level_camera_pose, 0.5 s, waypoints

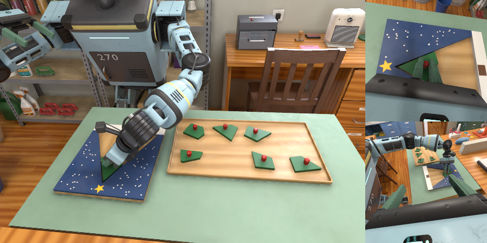R -476 250 788, 82 51 -26, -22 -13 -97, 110. L -256 554 535, -64 75 19, 29 0 96, 15. Base. Camera 593, -3 61 79, 100 4 0
R381562447582551474478487403110 L436639384436575519529500596015 B500500500

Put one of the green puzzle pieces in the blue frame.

L437640383437575519529500596000
